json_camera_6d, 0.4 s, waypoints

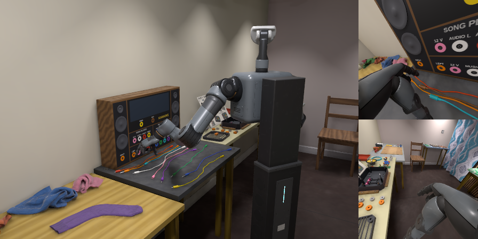R 512 -42 2096, -27 78 56, 90 0 44, 71, tips 17 -13 122, 29 105 124, 6 44 75, -13 40 67. L -197 209 1719, -11 90 43, 95 -3 31, 71, tips 17 13 122, 29 -106 123, 6 -44 75, -13 -40 67. Base. Camera 702, -1 -97 -25
{"right": {"position": [0.512, -0.042, 2.096], "rotation": [-0.342, -0.625, 0.702, 0.899, -0.001, 0.438], "gripper": 0.071, "thumb": [0.017, -0.013, 0.122], "index": [0.029, 0.105, 0.124], "middle": [0.006, 0.044, 0.075], "ring": [-0.013, 0.040, 0.067]}, "left": {"position": [-0.197, 0.209, 1.719], "rotation": [-0.288, -0.442, 0.849, 0.951, -0.030, 0.307], "gripper": 0.071, "thumb": [0.017, 0.013, 0.122], "index": [0.029, -0.106, 0.123], "middle": [0.006, -0.044, 0.075], "ring": [-0.013, -0.040, 0.067]}, "base": [0.000, 0.000, 0.000]}

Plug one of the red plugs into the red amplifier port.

{"right": {"position": [0.512, -0.042, 2.096], "rotation": [-0.342, -0.625, 0.702, 0.899, -0.001, 0.438], "gripper": 0.071, "thumb": [0.017, -0.013, 0.122], "index": [0.029, 0.105, 0.123], "middle": [0.006, 0.043, 0.075], "ring": [-0.013, 0.040, 0.068]}, "left": {"position": [-0.171, 0.200, 1.748], "rotation": [-0.240, -0.469, 0.850, 0.966, -0.034, 0.254], "gripper": 0.048, "thumb": [0.017, -0.002, 0.123], "index": [0.028, -0.088, 0.122], "middle": [0.006, -0.044, 0.075], "ring": [-0.013, -0.040, 0.066]}, "base": [0.000, 0.000, 0.000]}
